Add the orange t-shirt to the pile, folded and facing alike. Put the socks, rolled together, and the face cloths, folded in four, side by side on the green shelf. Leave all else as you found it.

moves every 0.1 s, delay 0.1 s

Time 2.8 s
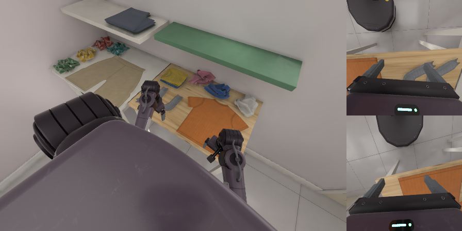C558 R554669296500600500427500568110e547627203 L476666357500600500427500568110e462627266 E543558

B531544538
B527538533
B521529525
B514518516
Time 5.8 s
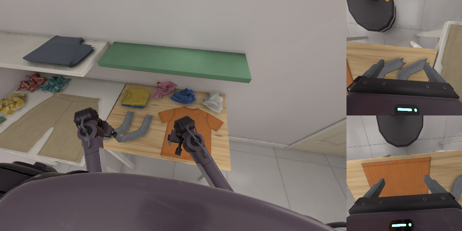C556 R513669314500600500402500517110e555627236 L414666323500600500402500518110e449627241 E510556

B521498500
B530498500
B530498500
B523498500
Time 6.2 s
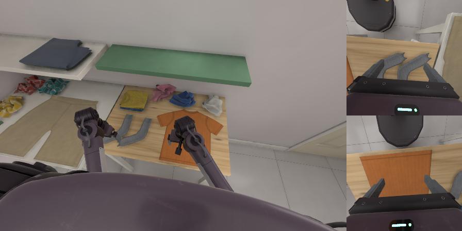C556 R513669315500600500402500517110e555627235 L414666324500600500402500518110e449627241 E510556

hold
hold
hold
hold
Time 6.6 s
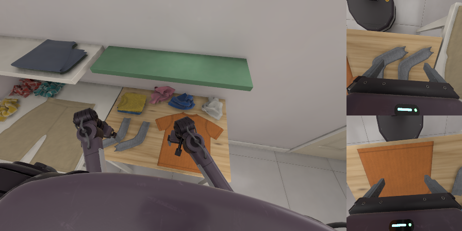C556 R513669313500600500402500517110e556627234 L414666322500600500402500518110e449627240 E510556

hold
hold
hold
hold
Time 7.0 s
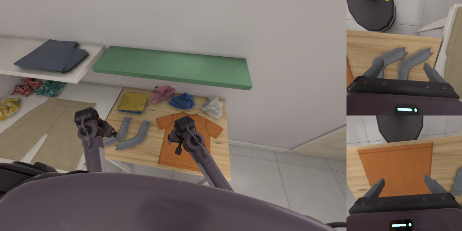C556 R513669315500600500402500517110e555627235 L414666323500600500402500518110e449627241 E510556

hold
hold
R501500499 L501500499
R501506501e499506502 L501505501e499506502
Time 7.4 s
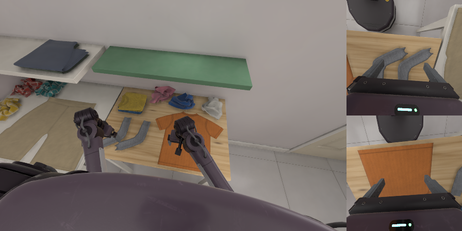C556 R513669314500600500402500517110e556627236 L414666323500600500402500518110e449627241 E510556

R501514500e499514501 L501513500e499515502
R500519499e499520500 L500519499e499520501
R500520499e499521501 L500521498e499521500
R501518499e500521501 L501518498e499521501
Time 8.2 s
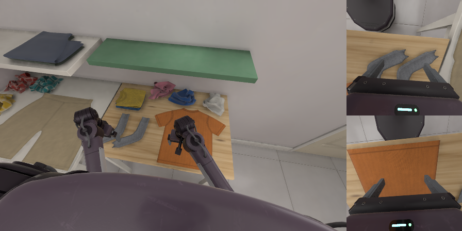C556 R513669315500600500402500517110e555627236 L414666323500600500402500518110e449627241 E510556

hold
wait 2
Le491500498
Le486500497
Le486500498
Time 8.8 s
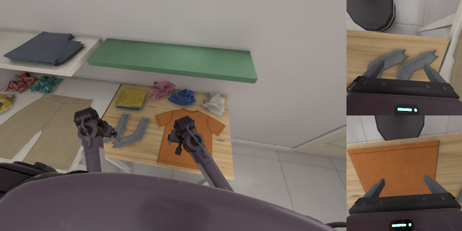C556 R513669315500600500402500517110e555627236 L414666323500600500402500518110e447627241 E510556

R500499498500500500460 L504499500501500500460
R497500496500500500460 L514498503502500500460e496499498
R493502494500500500460 L525497507503500500460
R491503493 L531496511504500499500
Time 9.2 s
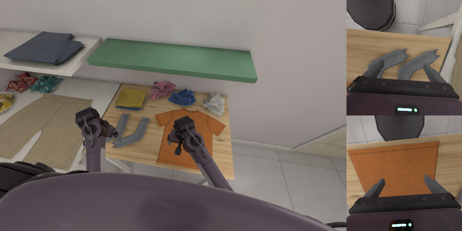C556 R512669314500600500402500518110e556627236 L417666324500600501402500518110e444627239 E510556

R489503492500500500460 L536496514505500499500
R487504492500500500460 L539497517505500499460
R485504491501500501460 L541498519506500499460
R485504490501500501468 L542498522506500498462
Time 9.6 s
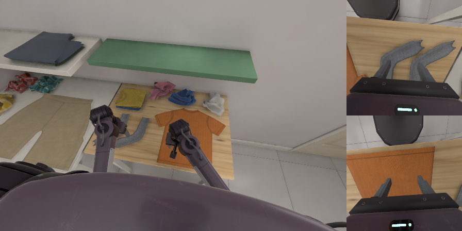C556 R507671311501600499402501518064e555627236 L432665330501600508402500518070e444627239 E510556

R485504489 L543498524506501498500
R484504490 L542499526506500499500
R484504490 L540502528505500499500
R484504490 L538506530504500499500
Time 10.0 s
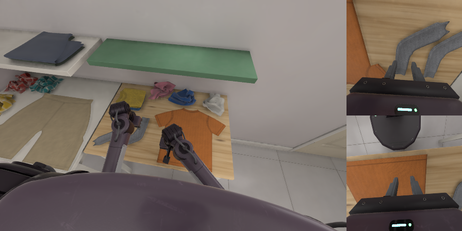C556 R500673307500600500402500518032e554627236 L450665341503599516402500518032e444628245 E510556

R484505490 L536509531504500499500
R485504490 L533512531503500499500
R486503490 L531514530503500499500
R488503491 L528514528503500500500
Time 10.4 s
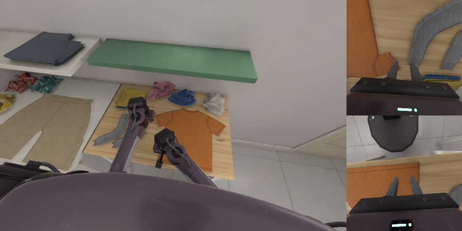C556 R492675303500600500402500518032e553627236 L466669355504598521402500518032e449627256 E510556

R489503492 L524514525503501500500
R490502493 L519512523
R493502495500501500500 L514509517502500499500
R497501497 L507504509
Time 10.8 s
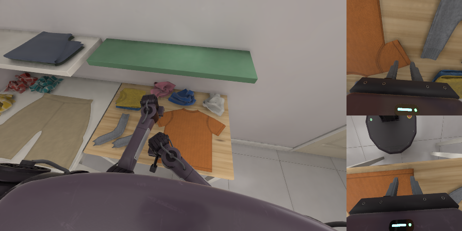C556 R487677300500600500402500517032e552627236 L476676367504597524402500518032e455625266 E510556

L502501501
hold
hold
hold
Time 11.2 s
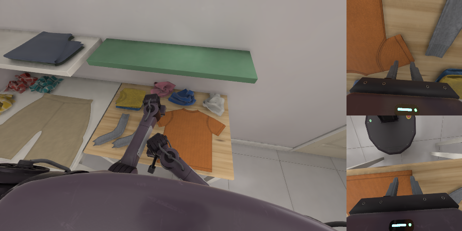C556 R486677299500600500402500518032e551627236 L478677369505597525402500518032e457625268 E510556

hold
hold
R501499498 L501498499
hold
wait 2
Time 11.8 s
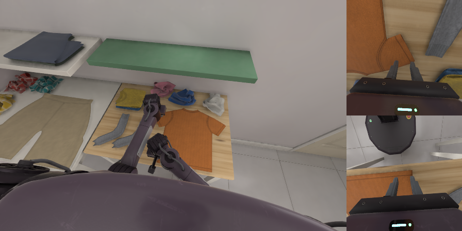C556 R486677299500600500402500518032e552627236 L478677370505597526402500518032e457625268 E510556

R500504500 L500503500e498500502
R500508500 L500507501e498500503
R500510499 L500510501e499499503
R500511499500499500500 L501510502e501499504
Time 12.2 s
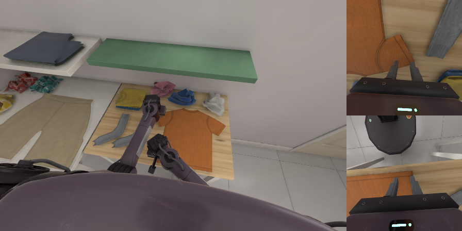C556 R486679299500600500402500518032e551627236 L478679370505597525402500518032e456625268 E510556

R500511499 L501510502
R500508500 L501508501
R500504499 L501504500
R500501499
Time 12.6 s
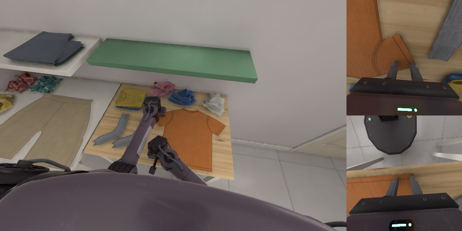C556 R486684299500600500402500518032e551627236 L478683371505597525402500518032e457624269 E510556

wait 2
R501500499 L500500499
R501501499 L500501500
R500502499
R500502499
R501502499500500500497
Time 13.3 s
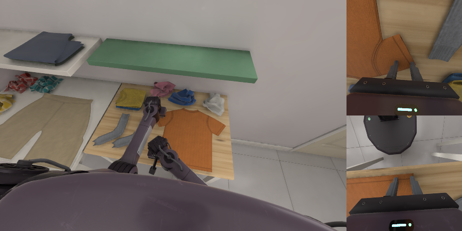C556 R486684300500600500402500518032e551627236 L478683372505597526402500518032e457624270 E510556

R501502499500500500509 L500502499
R501502499500500500490
hold
hold
hold
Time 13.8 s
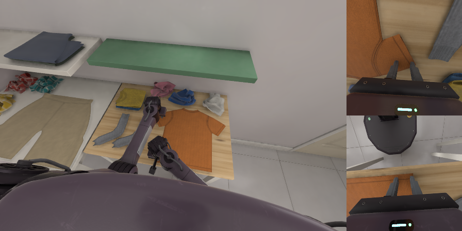C556 R486684300500600500402500518031e551627237 L478683372505597526402500518032e457624270 E510556

hold
R500502499500500500509
hold
hold
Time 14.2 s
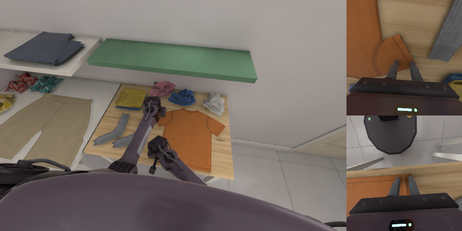C556 R486684300500600500402500518023e550627237 L478683372505597526402500518032e457624270 E510556

hold
hold
hold
R501502499500500501495 L500502499500500500495
hold
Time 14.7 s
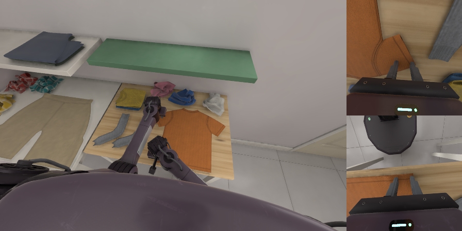C556 R486684300500600500402500517032e550627237 L478683372505597526402500518032e457624270 E510556

hold
hold
hold
R501503499
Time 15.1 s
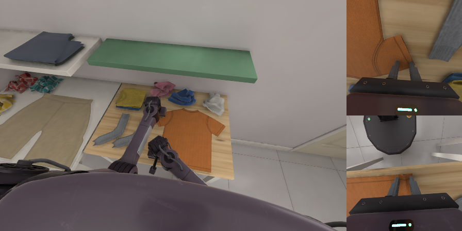C556 R486684300500600500402500517027e550627236 L478683372505597526402500518027e457624270 E510556

R501503499500500500496 L501502499500500500495
R502502499 L502502499
R503503499500500500495 L502502499500500500495
R503503498 L503503499
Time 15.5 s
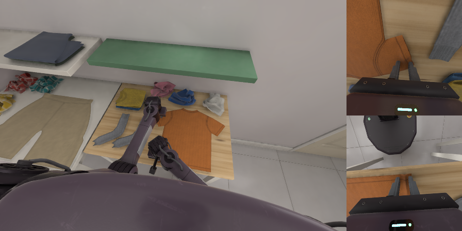C556 R486684300500600500402500517018e551627236 L479683372505596526402500518017e457624270 E510556

R503502498500500500495 L503502498499500500496
R504502498 L503502498
R504503499500500500496 L503502499500500500496
R504503498 L503502498
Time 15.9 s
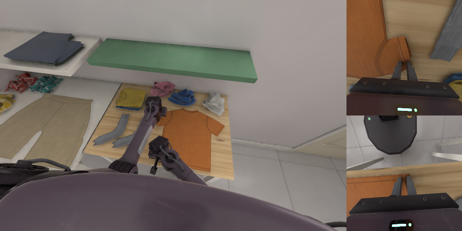C556 R487684299500600500401500517009e551627236 L480683372504597525402500518010e457624270 E510556

R504502498500501500497 L503502498500500500497
R504502498 L503502498
R504503498 L503502498500500500495
R504503498 L503502498
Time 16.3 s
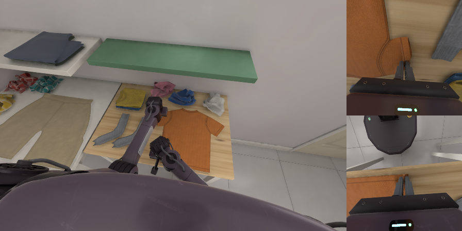C556 R488684299500600500402500518005e552627235 L480683372504597526402500518003e457624270 E510556

R505503498 L503502498
L504502498
R504502498
L502503499
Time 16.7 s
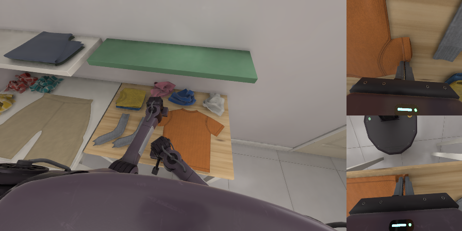C556 R489684299499600500402499518005e553627235 L482683371504596526402500518003e457624270 E510556

hold
L501502498
hold
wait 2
Le496500502
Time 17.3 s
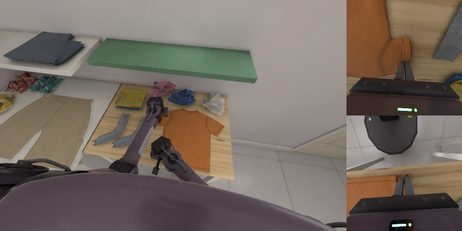C556 R489684299500600500402500518005e553627234 L482683371504596526402500518003e457624270 E510556

Le489500503
Le487500504
Le488500505
Le488499506
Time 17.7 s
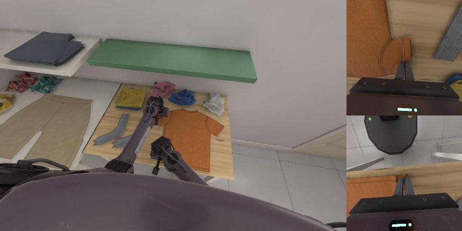C556 R489684299500600500402500518005e553627234 L482683371504596526402499518003e453624271 E510556

Le488498507
hold
hold
hold
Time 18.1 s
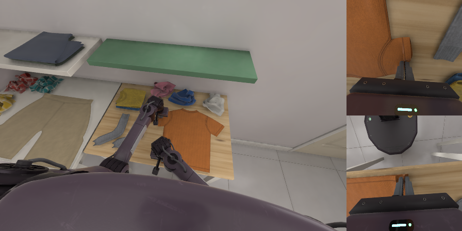C556 R489684299500600500402500518005e553627234 L482684371504596526402500518002e449624272 E510556

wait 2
Re496500503
hold
Re495500505
hold
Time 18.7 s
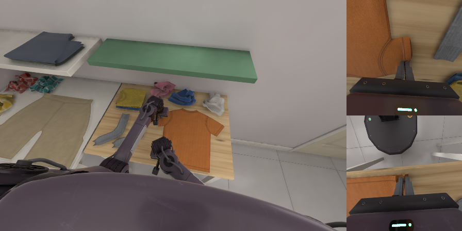C556 R489684299499600500402499518005e552627235 L482684371504596526402500518002e449624272 E510556

Re493498507
Re493498509
Re495498509
Re496498508 L501499499
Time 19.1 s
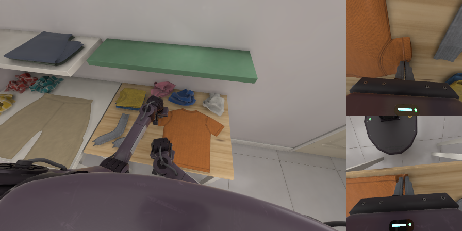C556 R489684299500600500402500518005e550627237 L482683371504596526402500518002e449624272 E510556

R502500499500500501500e496498505 L501495498
R502498499501500502500e496498502 L502491499500500501500
R501497498501500503500e499498498 L503488499500500502500
R502496498501500503500e501498496 L504486498
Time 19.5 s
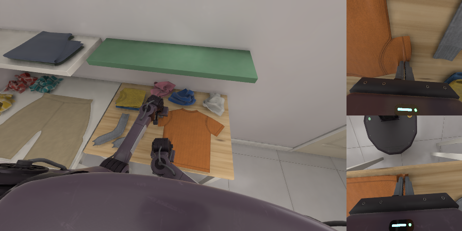C556 R489683299498600500402498518005e549627237 L482681371504597525402499518002e449624272 E510556

R502494498501500504500e501498495 L505485497500500502500
R503494499500500504500e500498494 L508485497
R502494499500500504500e500498493 L509484498500500502500
R503494498501500505500e500499491 L512484497501500503500
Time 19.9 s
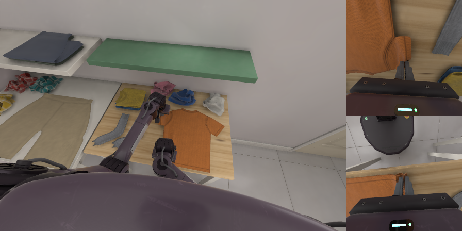C556 R490681298493600501402493518005e549627235 L484675370502597526402497518002e449624273 E510556

R504493498502500507500e503501473 L516483496502500504500
R506492498502500509500e506499461 L523482494502501505500
R509491497502500509500e501496460 L531481493502501505500
R511493497502500509500e493494465 L534484493503500505500
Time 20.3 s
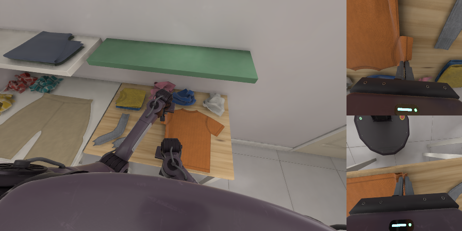C556 R492678298483599503403483518005e551627224 L491668369496596528402491518002e448623275 E510556

R510495497502499509500e485493470 L534488493503500505500
R508498498502499509500e497503525 L532495493502500506500
R508499498501500509500e506506533 L531501493502500505500
R513501492500499512500e509505526 L529506494502500505500
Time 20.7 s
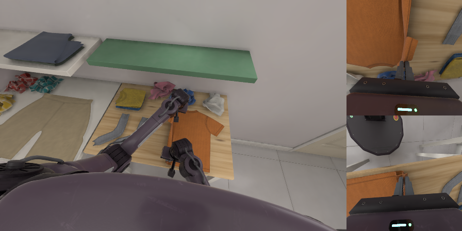C556 R494676299473596507406472517005e547625214 L506663366488594531403482518002e450619284 E510556

R518503484499499514500e508503513 L529509494502501505500
R518503481498498515500e506502504 L526510493501501505500
R513502485499498513500 L522510493501500505500
R504502494500499508500 L517511495502500504500
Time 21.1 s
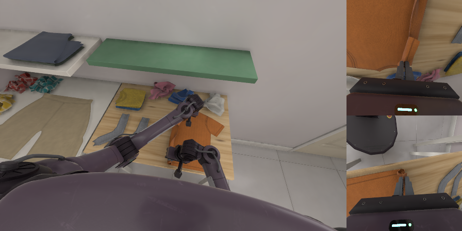C556 R498677297459591509411458516005e551626217 L518668363481592534405474518002e457615288 E510556

R499503500501500505500e508501502 L513512496501501503500
R499503500501500505500 L511512497501500503500
R500504500501500505500 L510512497501500503500
R500504499501500504500 L508512497500500503500
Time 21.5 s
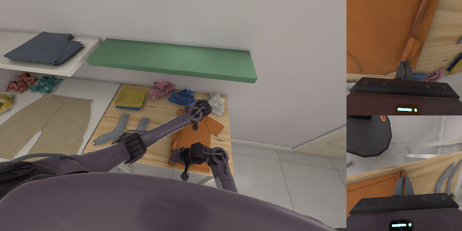C556 R500678297450586509415449515004e554626216 L525673362475590535407468517002e465612291 E510556

R500504499501500503500 L507511497500500502500
R499504499500500503500 L505510497501500502500
R499504499500500503500 L502509498501501502500
L501506499
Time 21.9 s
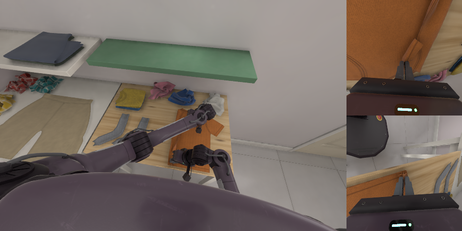C556 R499680297445583510418444515004e554626215 L528678361472589536408464517002e471609291 E510556

L500502499500500500500
hold
hold
hold
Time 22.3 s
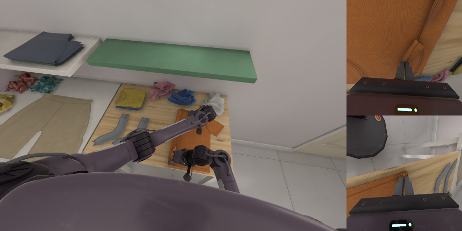C556 R500680297444582510419443515004e555626215 L528680361471589536409463517002e472609291 E510556

hold
R499500499
R498500499 L498499499
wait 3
Le500496505
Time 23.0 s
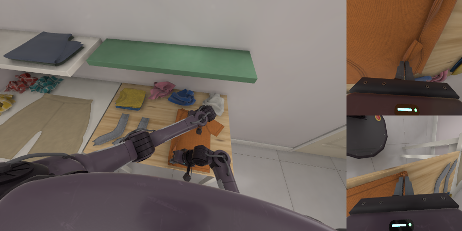C556 R499680297444582510419443515004e555626215 L528680361471589536409463517002e472609291 E510556

Le499494509
hold
Le502493509
Le504489511
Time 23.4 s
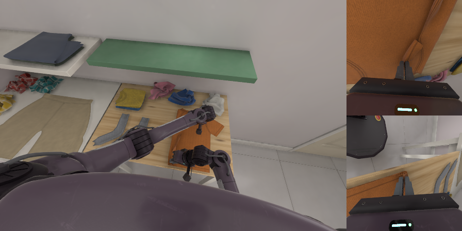C556 R499680297444582510419443515004e555626214 L528680361471588536409463517002e471608293 E510556

Le506488510
Le508487509
Le510486510
Le512484509
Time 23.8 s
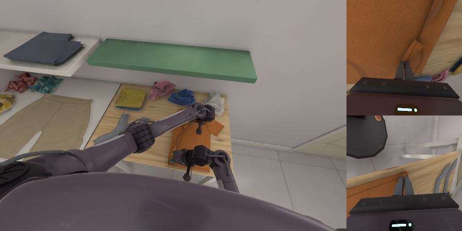C556 R499680297444582510419443515004e555626214 L528680361471589536409463517002e472603298 E510556

Le513483508
Le515482507
L499499499e517481506
Le518481504
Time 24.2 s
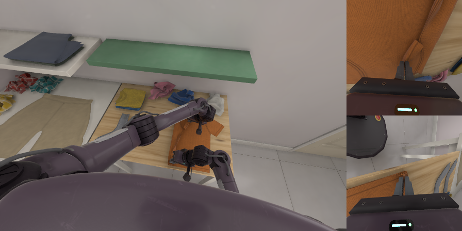C556 R499680297444582510419443515004e555626214 L528680361471589536409463517002e477597301 E510556

Re505501503 Le518483502
Re519502508
Re533502514
Re539499518
